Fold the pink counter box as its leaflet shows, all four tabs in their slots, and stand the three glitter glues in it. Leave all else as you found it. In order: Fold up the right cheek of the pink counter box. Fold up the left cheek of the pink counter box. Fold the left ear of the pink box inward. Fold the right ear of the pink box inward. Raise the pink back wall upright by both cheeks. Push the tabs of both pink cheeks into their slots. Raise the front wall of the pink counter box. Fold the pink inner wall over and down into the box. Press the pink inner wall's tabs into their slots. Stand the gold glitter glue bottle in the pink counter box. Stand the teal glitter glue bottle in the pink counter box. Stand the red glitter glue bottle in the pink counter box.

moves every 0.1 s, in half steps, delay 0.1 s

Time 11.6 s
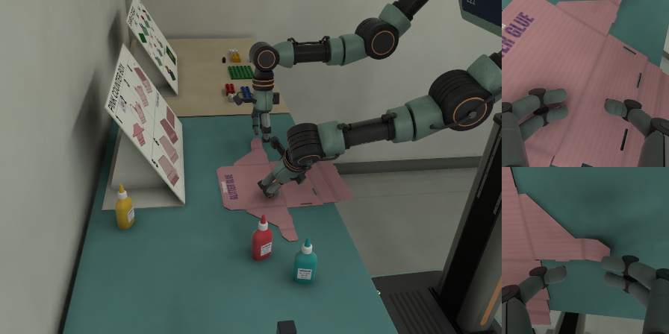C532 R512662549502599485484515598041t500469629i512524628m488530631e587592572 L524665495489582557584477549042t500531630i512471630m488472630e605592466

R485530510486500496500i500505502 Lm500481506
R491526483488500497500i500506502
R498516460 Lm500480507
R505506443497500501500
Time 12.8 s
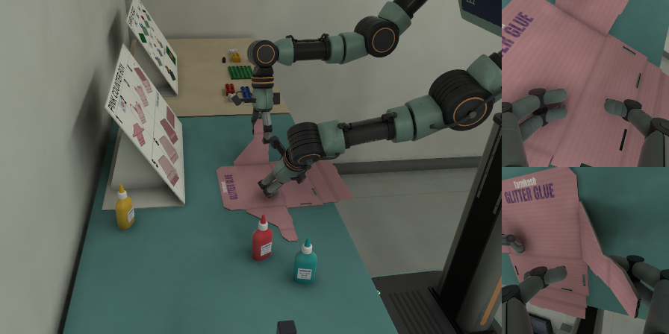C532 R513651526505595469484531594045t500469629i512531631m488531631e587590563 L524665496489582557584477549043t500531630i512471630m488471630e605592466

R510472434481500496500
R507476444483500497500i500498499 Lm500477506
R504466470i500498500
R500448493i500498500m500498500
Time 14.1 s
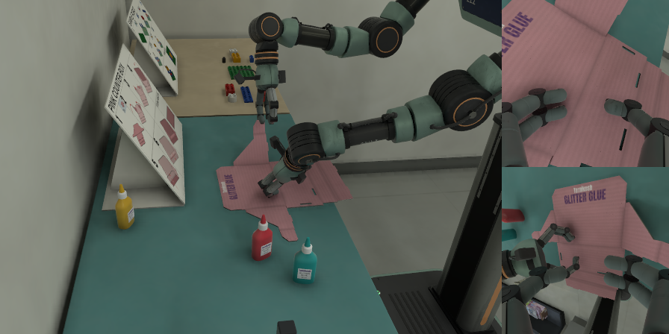C532 R515633516507591459485542590044t500469629i512530631m488530630e587589560 L524665496489582557584477549043t500531630i512471630m488470630e605592466

R496504500
hold
hold
hold
R511520493493478512500 L504500500
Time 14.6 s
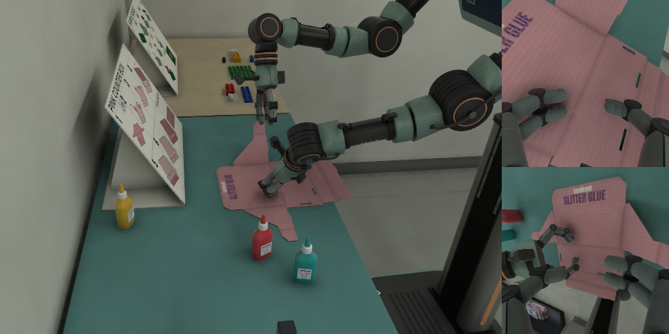C532 R514634516507591459485542590044t500469629i512530631m488530630e587589560 L524665496489582557584477549043t500531630i512471630m488470630e605592466

R523540483486456524500 L505486499503500495500
R529558477483438534500 L510480487499490490500
R527564476482430540500 L513478473495476485500m500489502
R526572478481424542500 L516478461489466482500m500499500
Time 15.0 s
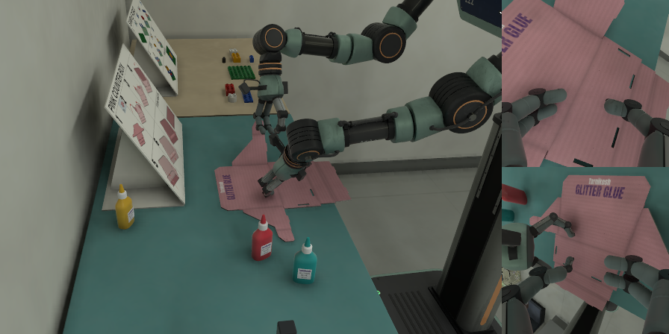C532 R518643513506588453449543574044t500469629i512530631m488530630e593594560 L524662494489583555580474554053t500531630i512471630m488451636e609595466

R522574482480424544500 L515478453488462481500m500514497
R513568485480430539500 L515486451486462480500m500518495
R509566489483438534500 L512490447484460479500m500515495
R501548494490464522500 L509492448483462481500
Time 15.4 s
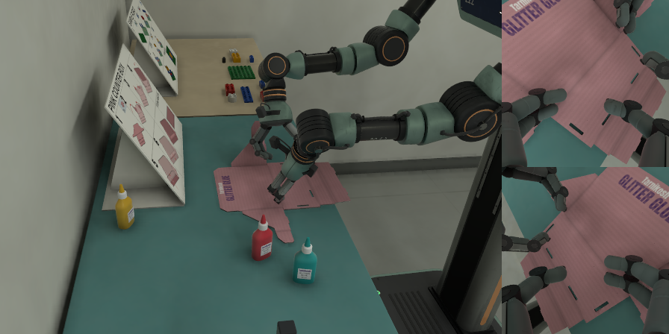C532 R522658508509582444410531530044t500469629i512530631m488530630e591593562 L527659484487589544559471576046t500531630i512471630m488464632e614598465

R503540499497486510500 L512494447483460481500
R504528500 L514496448485462482500
R505520503 L514496448486462480500m500501500
R512518507 L511498449486460480500
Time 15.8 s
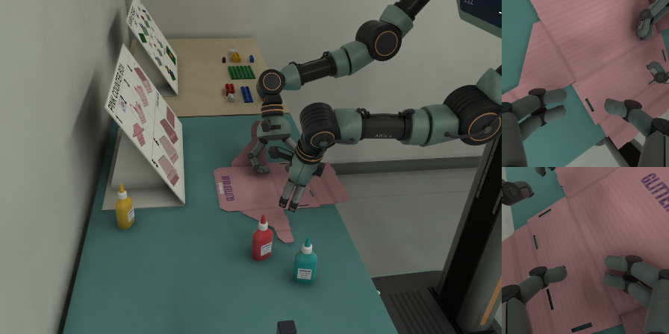C532 R521665508509581442405524519042t500469629i512530631m488527628e588591562 L529658472489595530531474592044t500531630i512471630m488469630e614599463

R517516514m500504504 L509504448483460481500
R524516523500500496500 L508510449483462481500
R528514528m500506505 L509510452483462481500
R526514527m500507506 L508514463487468483500
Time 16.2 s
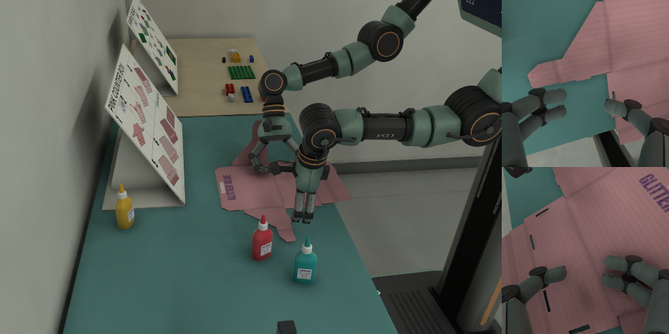C532 R522665510508581442404522519042t500469629i512530631m488526627e592594564 L531659460496598517500483598044t500531630i512471630m488470630e612597461

R522514522m500508506 L507518476489474487500
R517516514m500508506 L502512489494486494500
hold
Rm500508505
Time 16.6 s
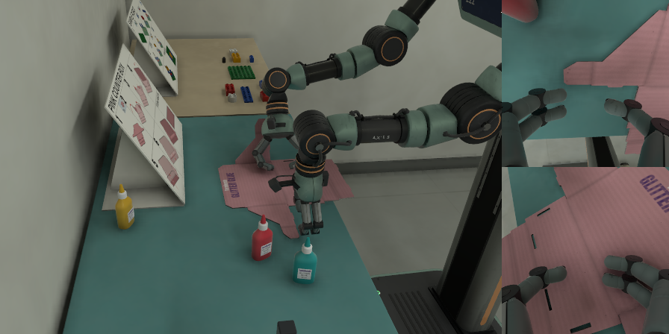C532 R524665512508581442404522518042t500469629i512530631m488528629e594596565 L532662456502599511484489598044t500531630i512471630m488470630e610596460

Rm500509506 L501498503500500500500
Rm500510506 L500502500
L492514491494500499500
Rm500510505 L485526482490500497500
Rm500510505 L487530486492500498500
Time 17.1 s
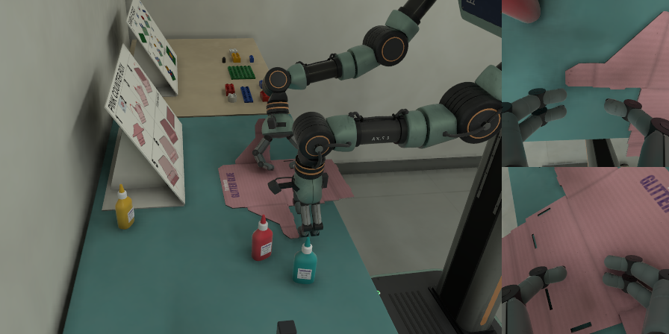C532 R524665512507581442404522518043t500469629i512530631m488528630e594596565 L531664454502600509484492598044t500531630i512471630m488470630e607593459

Rm500511505 L494528494
L500520500
Rm500512505 L499508502499500502500
Rm500512505 L499506509i500499501
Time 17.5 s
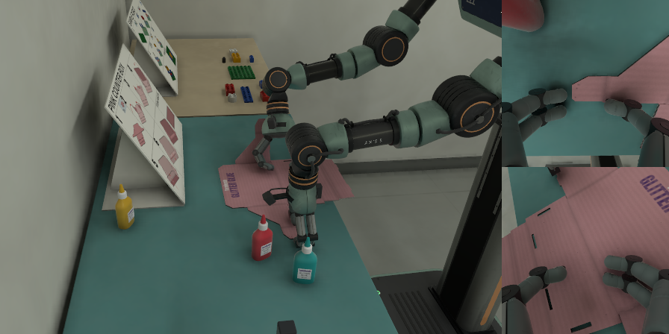C532 R524665512507581442404522518043t500469629i512530631m488529630e594596564 L530669452503600506483494598043t500531629i512471630m488470630e605592459

R510520510m500512505 L498506515
L498504520
L498504520i500499502m500500501
L500502516
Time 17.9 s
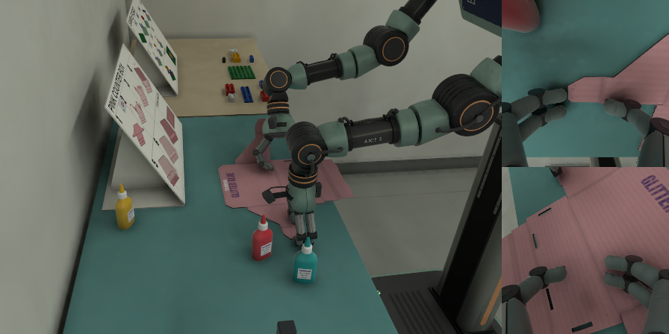C532 R525665512507581442404522518043t500469629i512530631m488529630e594596565 L530669454502600506483495598043t500530629i512470630m488470630e605591460

L502500513t500501501
Rm500512505 L501492510498500499500t500501500
Rm500513505 L501484510
L500478512498500499500i500503501
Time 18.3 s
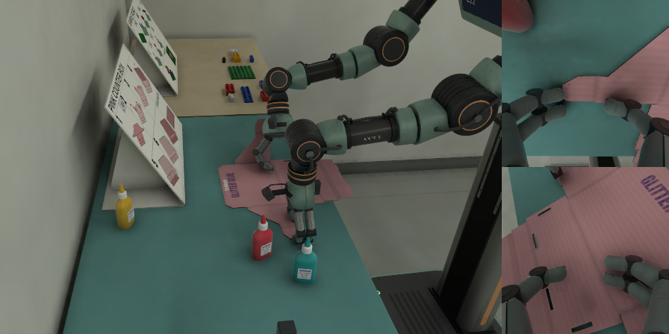C532 R524665512507581442404522519043t500469629i512530631m488529630e594596565 L530668456502600505483496598045t500531630i512467632m488470631e605592461

Rm500514506 L499476513i500504500
L498478515503500499500i500505499
L498480520i500507497
L498484524504502500500
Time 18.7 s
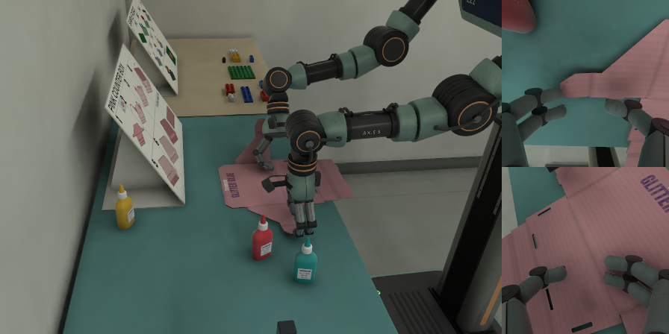C532 R524665512507581442404522519043t500469629i512530631m488529630e594596565 L529663457503600505483496598047t500532629i512465633m488470631e606593462

Rm500514506 L497486521506502501500i500509496
Rm500515506 L498490499511500504500i500510496
L500498477516500509500i500510497
L497510461517500507500i500506499
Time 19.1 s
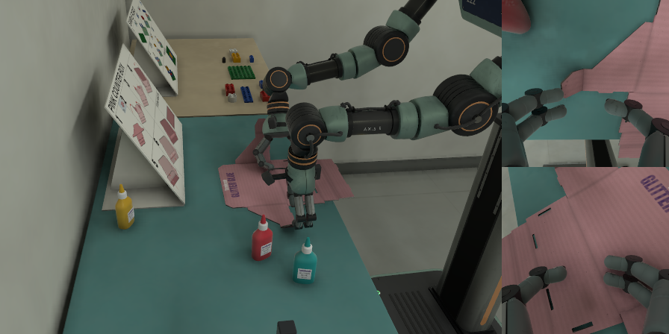C532 R524665512507581442404522519043t500469629i512530631m488529631e594596565 L529661458500599511483490598043t500532629i512472629m488470631e608594460

L493522464516500505500i500498501
L488528484514500504500i500496502
L487528511512500503500t500499500
Rm500515505 L486520536509500501500i500498501
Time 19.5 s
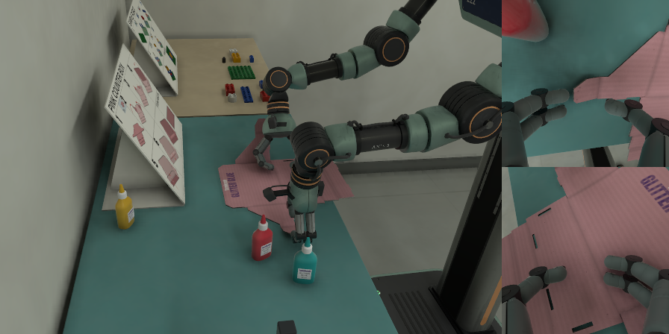C532 R524665512507581442404522519043t500469629i512530631m488529631e594596565 L527665453496598521484478596043t500532629i512472630m488470631e605591454

L485506554
Rm500516505 L487498562
L489492559
L494470547502500501500
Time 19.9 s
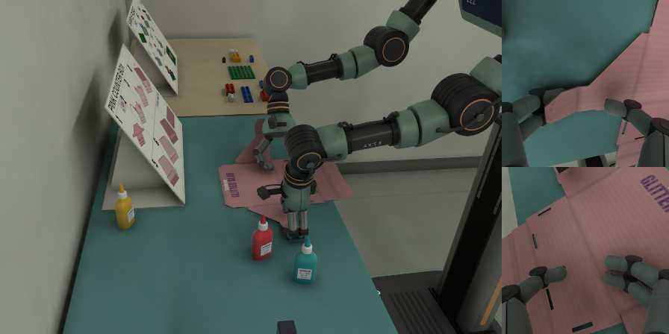C532 R524665512507581442404522519043t500469629i512530631m488529631e594596565 L525667463496597524484476596044t500531629i512470631m488470631e603590459

L495448536503500502500m500500499
L494434538506500501500m500501499
L493436549509500501500i500502499
L487440562513500501500m500502499
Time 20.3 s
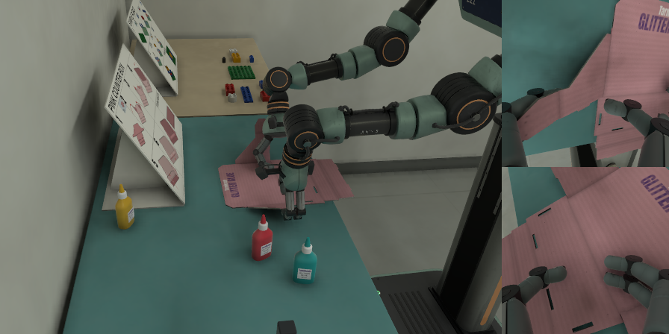C532 R525665512507581443404522519044t500469629i512530631m488530630e595596565 L524656471495596527484472595045t500531629i512469631m488469631e605592464

Rm500516505 L487454566517500503500m500503499
L488466569520500502500i500502499
L490478561518500501500
L492468537511502502500
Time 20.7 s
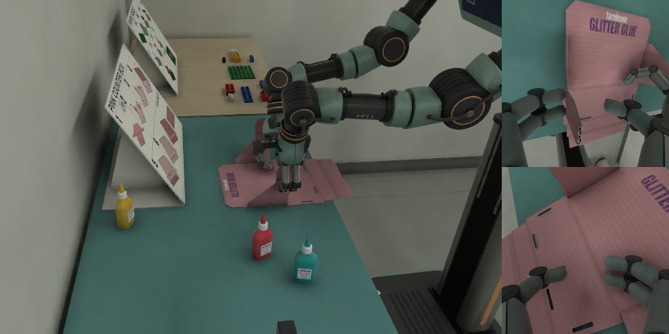C532 R525665512507581442404522519044t500469629i512530631m488530630e595596565 L521648485494592539484461591044t500531629i512470631m488470630e604591468

Rm500516506 L498452511
L500440496502500501500
L501438494
L500460496i500499500m500501500
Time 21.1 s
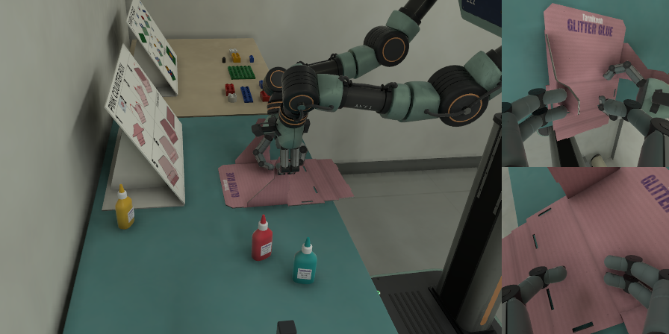C532 R525665512507581442404522519044t500469629i512530631m488530630e595596565 L521637487493590542485457589043t500531629i512471630m488471630e604591468

hold
L499500502m500499500
hold
Rm500517506
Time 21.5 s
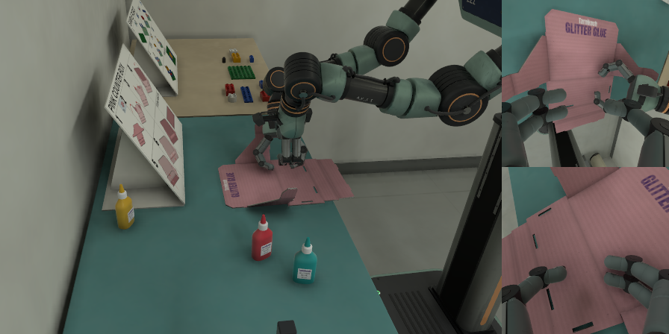C532 R525665512507581442404522519044t500469629i512530631m488530630e594596565 L521633487493590542485457589043t500531629i512470630m488471630e604590468

hold
L496500502
hold
hold
hold
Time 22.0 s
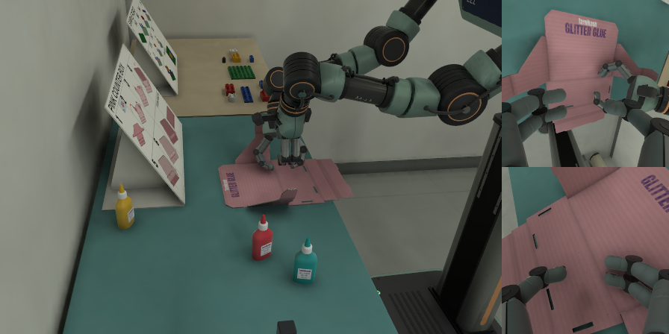C532 R525665512507581442404522519044t500469629i512530631m488530630e595596565 L521633487493590542485457589043t500531629i512470630m488470630e603590468

L503488483t500494500i500505500m500504500
L507476460
L510484430m500504501
L513502408i500504501m500504501
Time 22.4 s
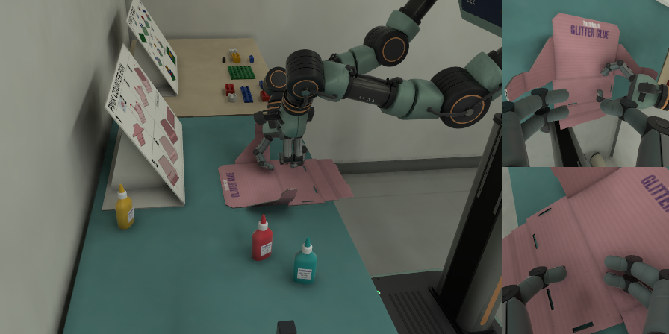C532 R525665512507581442404522519044t500469629i512530631m488530631e595596565 L522630479493590542485457589034t500526629i512474630m488474630e604591463

L516522401503500499500t500498500i500504500m500504500
L515536405t500498500i500503500m500503500
L514554411t500500499m500502499
L511564425t500499500m500501500
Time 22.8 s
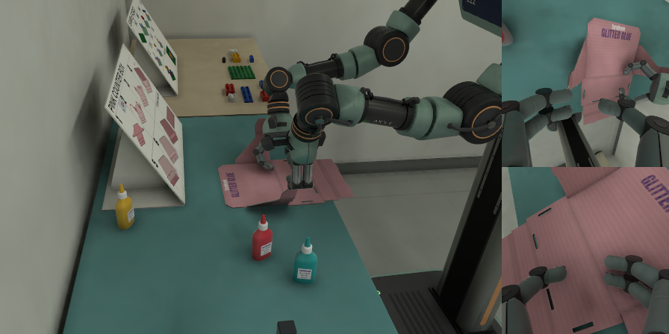C532 R525665512507581442404522519044t500469629i512530631m488530631e595596565 L526637459493590543485456589029t500524629i512478630m488477630e607592449

L507560448500500500500t500499499i500502499m500502499
L503544474t500499500i500501500m500500501
L500530493501500503500
L498518508502500504500i500499501
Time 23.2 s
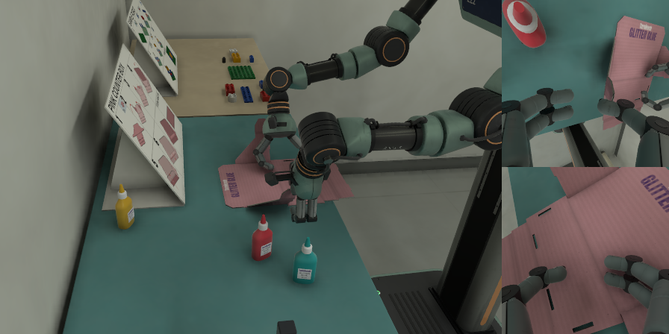C532 R525665512507581442404522519044t500469629i512530631m488530631e595596565 L527648451493589544486455588027t500523629i512479630m488478631e608591445

L495514516504500505500
L494512522505500507500m500500499
L495510529507500508500
Rm500517506 L494510538510500510500
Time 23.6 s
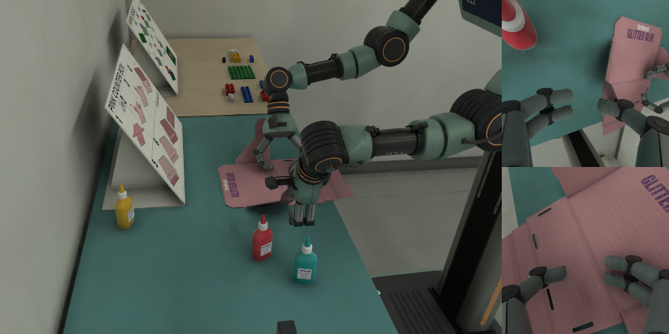C532 R525665512507581442404522519044t500469629i512530631m488530631e595596565 L526650455488587548488451586027t500523629i512478631m488478630e610593446

L492514542515500511500t500501501
L490516541515502511500
L488520537513502510500
L486524533509500508500t500496501i500504500m500504501
